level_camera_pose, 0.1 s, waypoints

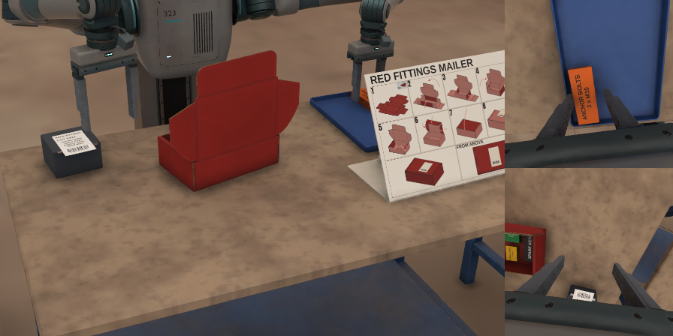R -300 689 1445, 0 100 0, -81 0 -59, 100. L 342 882 2019, -1 100 0, -91 -1 -43, 62. Base. Camera 917, 0 49 87, 100 -1 0
R425672611500600500419500441100 L586720755499600500409499457062 B500500500

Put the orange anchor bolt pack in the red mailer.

R425672611501600500419501442100 L583720754500600500410500457061
